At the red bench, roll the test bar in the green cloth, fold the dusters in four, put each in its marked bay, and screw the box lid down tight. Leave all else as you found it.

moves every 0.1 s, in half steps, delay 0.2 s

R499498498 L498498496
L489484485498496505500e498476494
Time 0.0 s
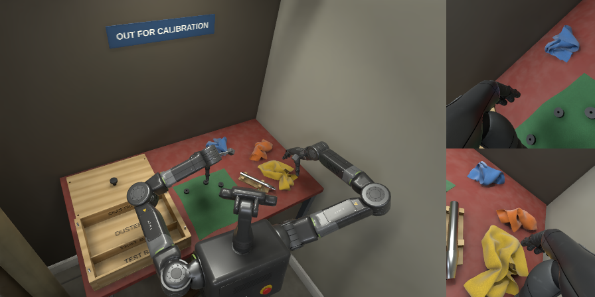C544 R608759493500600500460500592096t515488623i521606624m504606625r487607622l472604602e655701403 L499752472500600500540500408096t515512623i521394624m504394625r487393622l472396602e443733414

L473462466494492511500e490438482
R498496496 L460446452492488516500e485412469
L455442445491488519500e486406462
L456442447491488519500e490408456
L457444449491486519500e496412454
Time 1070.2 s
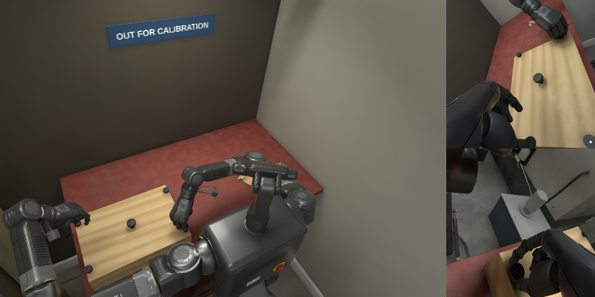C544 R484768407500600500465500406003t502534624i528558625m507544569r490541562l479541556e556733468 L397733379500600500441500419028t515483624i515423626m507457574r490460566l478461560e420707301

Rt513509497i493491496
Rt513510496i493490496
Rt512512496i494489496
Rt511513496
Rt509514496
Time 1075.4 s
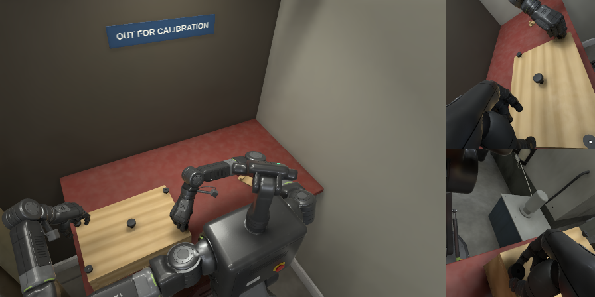C544 R484768407500600500465500406009t514529624i515563626m507544566r490540559l479540554e556733468 L397733379500600500441500419028t515483624i515423626m507457574r490460566l478461560e420707301

R503496501500520500500m500501498r500501499l500501498
R501498502500520500500
R501498502500520500500
R501496502500520500500t509537483r499501499
R501496502500520500500
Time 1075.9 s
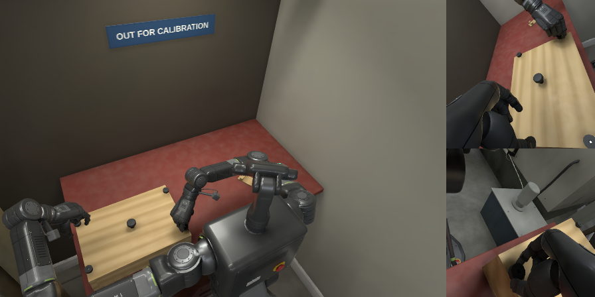C544 R485768406500600500453500412010t512529624i516563626m507544563r490541557l478542551e559733469 L397733379500600500441500419028t515483624i515423626m507457574r490460566l478461560e420707301

R501498502501520502500
R501498502501520502500t512537483r500501500
R499496503500520500500
R499496503500520500500
R501498502500522500500
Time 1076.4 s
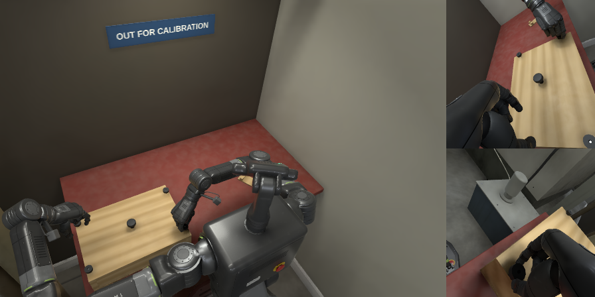C544 R485768406500600500438500421010t510529624i516563626m507545563r490542556l478542551e561733470 L397733379500600500441500419028t515483624i515423626m507457574r490460566l478461560e420707301

R501498502501522502500t513537483i506465482
R501496502500520500500
R501496502500520500500
R501498502500522500500t515537483i506465482
R501498502500522500500e498494501
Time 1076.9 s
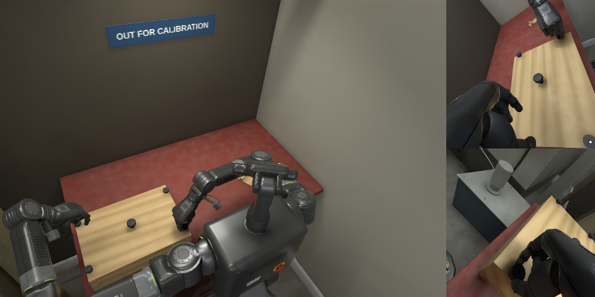C544 R484768406500600500426500433010t510529624i517563626m507545563r490543556l478542551e563734470 L397733379500600500441500419028t515483624i515423626m507457574r490460566l478461560e420707301

R501496502500518500500
R501496502501514502500t516538482
R501498502501510502500
R501498502500508500500
R501496502502508499500
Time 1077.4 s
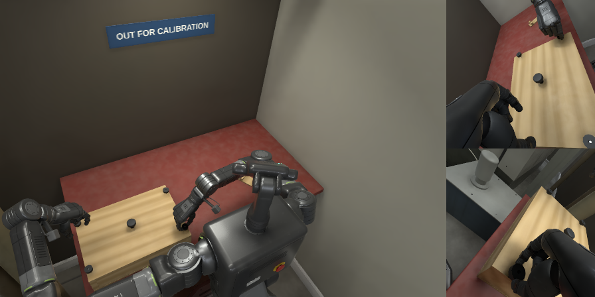C544 R484768406500600500416499445010t510529624i516563626m507545563r490543556l478542551e563733471 L397733379500600500441500419028t515483624i515423626m507457574r490460566l478461560e420707301

R501496502502508499500t517538482
R501498502500510500500
R501498502500510500500t518538482
R501496502500508500500
R501498502500508500500
